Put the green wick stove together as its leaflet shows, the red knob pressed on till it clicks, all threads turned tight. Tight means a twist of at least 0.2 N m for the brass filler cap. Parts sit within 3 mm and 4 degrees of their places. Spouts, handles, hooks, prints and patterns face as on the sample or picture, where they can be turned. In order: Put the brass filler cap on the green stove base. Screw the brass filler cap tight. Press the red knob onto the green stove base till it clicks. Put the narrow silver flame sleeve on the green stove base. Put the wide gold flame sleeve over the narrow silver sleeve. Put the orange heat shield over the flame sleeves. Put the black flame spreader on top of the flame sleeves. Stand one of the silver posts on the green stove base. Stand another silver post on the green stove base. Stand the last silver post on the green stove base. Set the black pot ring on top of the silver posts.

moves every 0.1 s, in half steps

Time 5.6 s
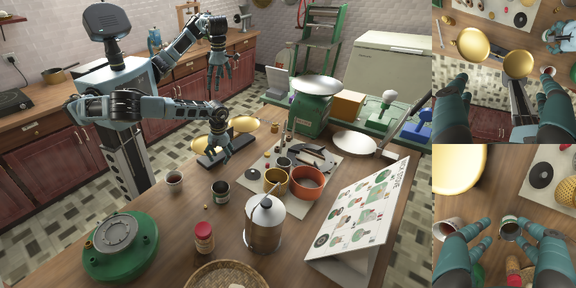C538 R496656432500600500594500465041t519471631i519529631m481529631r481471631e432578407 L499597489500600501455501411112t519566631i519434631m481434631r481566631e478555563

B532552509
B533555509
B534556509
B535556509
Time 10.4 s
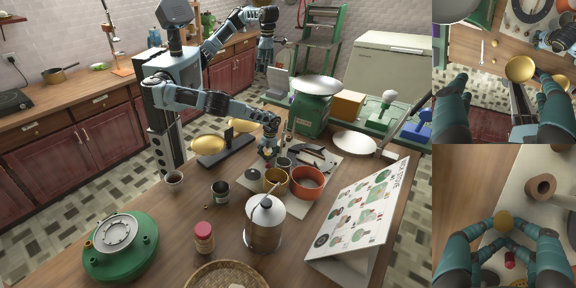C538 R556695476500600500596500471026t519478630i519521631m481506626r481494626e494603449 L555597533500600500461500408112t519566631i519434631m481434631r481566631e527555603

hold
hold
R496486499
R492470498
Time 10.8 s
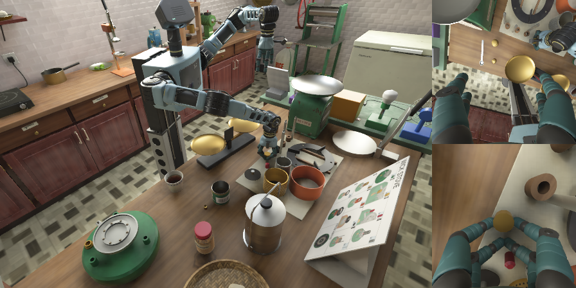C538 R556695476500600500596500471026t519478630i519521631m481506626r481494626e494602449 L555597533500600500461500408112t519566631i519434631m481434631r481566631e527555603

R474446483500504500500
R450428467500506500500e473426439
R415418443500510500500e447414403
R387414426500512500500e420414382
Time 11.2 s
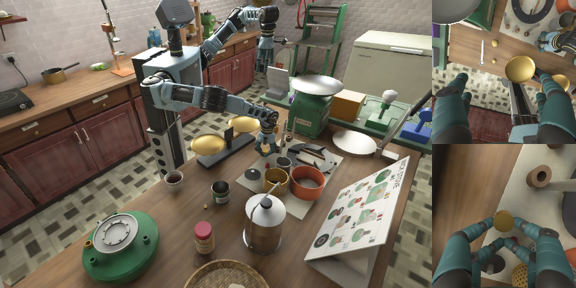C538 R550686472500600500595500468026t519478630i519521631m481506626r481494626e491593440 L555597533500600500461500408112t519566631i519434631m481434631r481566631e527555603

R366418413500514500500e395430370
R356424406500516500500e374452369
R351434402499518502500t500514496i500476491m500493497r500507497e355472376
R349440401501518503500e339492388
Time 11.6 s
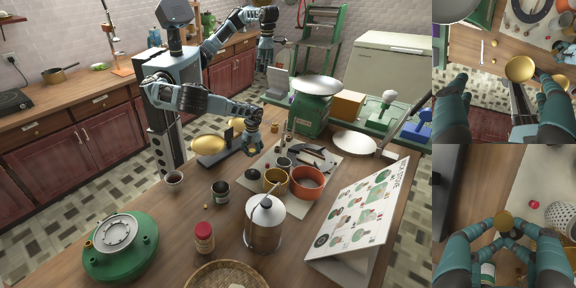C538 R533675460501600500593499462026t519478630i519521631m481506626r481494626e473583420 L555597533500600500461500408112t519566631i519434631m481434631r481566631e527555603

R347446401501518503500e322512401
R345448400499518502500e307526420
R343452399499518502500i500478491m500494497r500506497e292540440
R343456399499518502500t500513496i500479492m500495498r500505498e284558467
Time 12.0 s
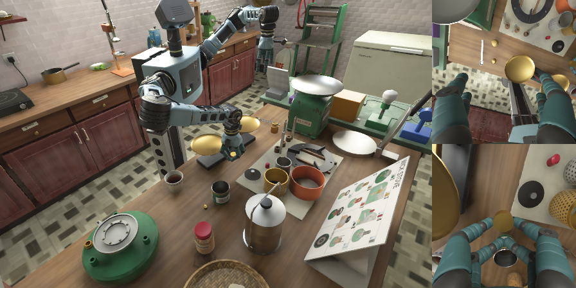C538 R510667444501600500589499454026t519478631i519520631m481506627r481494627e443586405 L555597533500600500461500408112t519566631i519434631m481434631r481566631e527555603

R343460399499518504500i500480492m500496498r500504498
R343464399499518504500t500512496
R341468399499518504500
R341470399499518504500m500496498r500504498
